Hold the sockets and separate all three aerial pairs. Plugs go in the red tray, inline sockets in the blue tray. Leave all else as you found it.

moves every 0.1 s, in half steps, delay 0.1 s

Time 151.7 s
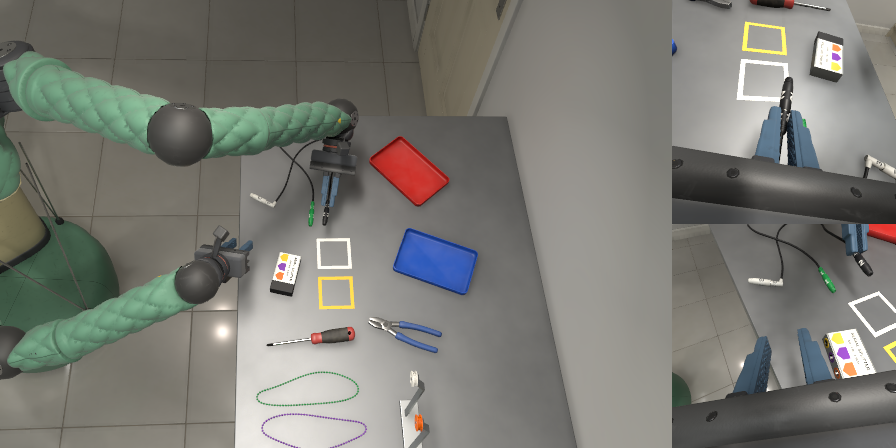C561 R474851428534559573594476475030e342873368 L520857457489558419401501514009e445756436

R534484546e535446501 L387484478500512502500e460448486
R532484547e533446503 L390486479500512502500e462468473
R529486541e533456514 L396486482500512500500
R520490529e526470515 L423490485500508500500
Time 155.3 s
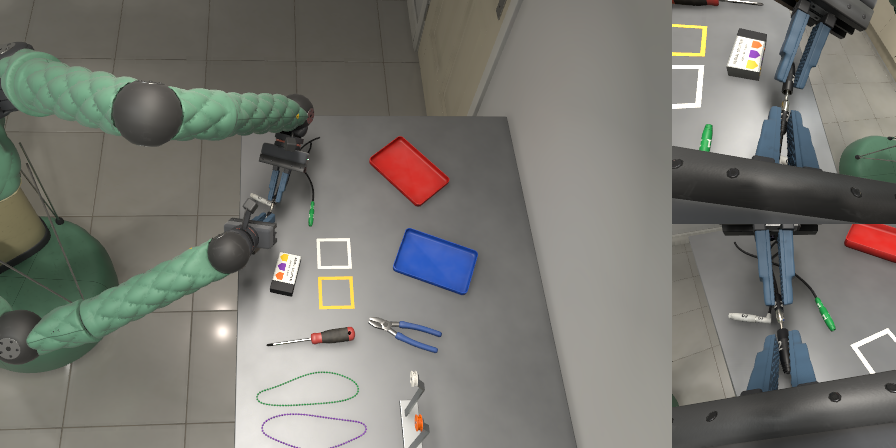C561 R487855447534559574594476476012e352861373 L490854459479558421403500525009e433738434

L501498516
L500496508
hold
hold
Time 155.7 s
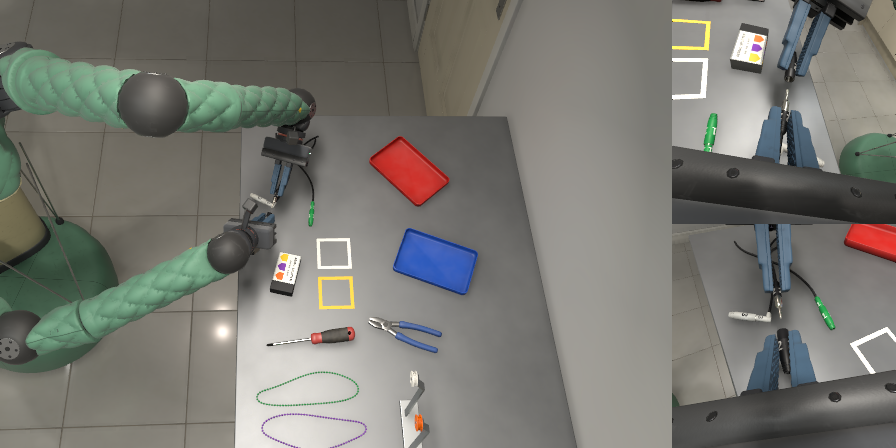C561 R487854446534559573594476476012e352860372 L491854462479558421403500526009e435737438

hold
R496498501500500502500 L511498504500496500500
L529500511500492500500
R498502498501500504500 L555502520500484500500
R496504499501500506500 L579502527500476498500
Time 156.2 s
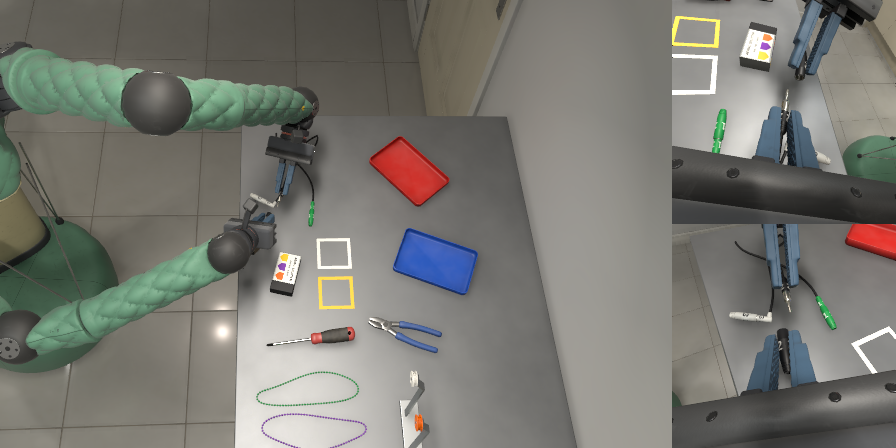C561 R486855447533559574594477476012e352860372 L495854463482558420402500522009e436738439

R496506499502502508500 L596500532500470498500
R495508497502502510500 L605498536498468498500
R493512495502502512500 L611496537498466498500
R493514497503500514500 L612496539500466498500
